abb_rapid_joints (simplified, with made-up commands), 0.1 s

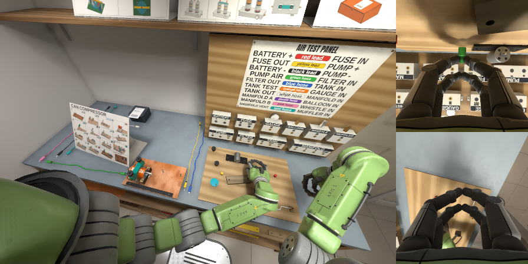R joints 30 -28 88 57 121 145 -104, 427 -405 147, 9 -7 -99, -96 -27 -7, 0, tips 18 -5 146, 18 8 146, -18 6 146, -18 -7 146. L joints -58 8 30 55 -34 -75 1, 544 -203 68, 87 -2 -49, 2 100 0, 3, tips 18 9 147, 18 -10 147, -18 -6 145, -18 6 145. Torso joints 760. Base. Camera 110 15 745, 65 15 -74, 23 -97 0
T_ROB_R: MoveAbsJ [30.3,-27.5,88.4,57.1,121.2,145.0,-103.9], v10, fine, tool0;
T_ROB_R: g_MoveTo 0.0;
T_ROB_R: Set_thumb [18.4,-5.3,146.0];
T_ROB_R: Set_index [18.4,7.7,146.0];
T_ROB_R: Set_middle [-18.4,5.8,146.0];
T_ROB_R: Set_ring [-18.4,-7.2,146.0];
T_ROB_L: MoveAbsJ [-58.3,8.2,29.9,55.3,-34.2,-74.8,0.6], v10, fine, tool0;
T_ROB_L: g_MoveTo 3.3;
T_ROB_L: Set_thumb [18.3,9.0,146.6];
T_ROB_L: Set_index [18.4,-10.3,146.8];
T_ROB_L: Set_middle [-18.4,-6.0,145.5];
T_ROB_L: Set_ring [-18.4,5.6,145.2];
Set_torso [759.6];
Set_base [0.0,0.0,0.0];

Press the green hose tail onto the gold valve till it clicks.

T_ROB_R: Set_thumb [18.4,-2.6,144.6];
T_ROB_R: Set_index [18.4,4.5,144.6];
T_ROB_R: Set_middle [-18.4,2.6,144.9];
T_ROB_R: Set_ring [-18.4,-3.4,144.3];
T_ROB_L: MoveAbsJ [-58.4,8.2,30.1,55.4,-34.1,-75.2,0.5], v30, fine, tool0;
T_ROB_L: g_MoveTo 0.0;
T_ROB_L: Set_thumb [18.3,4.1,144.6];
T_ROB_L: Set_index [18.4,-2.2,143.8];
T_ROB_L: Set_middle [-18.4,-2.1,143.5];
T_ROB_L: Set_ring [-18.4,1.6,143.3];
